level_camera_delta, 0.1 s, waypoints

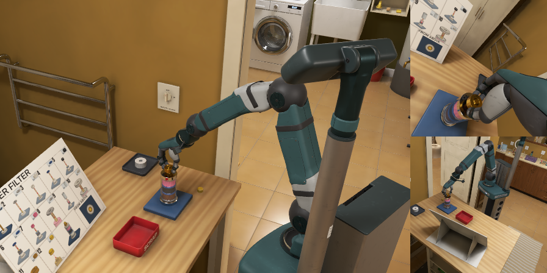R -84 854 1257, 0 100 0, -75 0 66, 26, tips 15 23 124, 22 65 126, 4 64 125. Base. Camera 1020, 3 50 87, 100 -5 0

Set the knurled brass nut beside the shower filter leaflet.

R500483500500501500486t502516496i499488496m500494498 B500500500
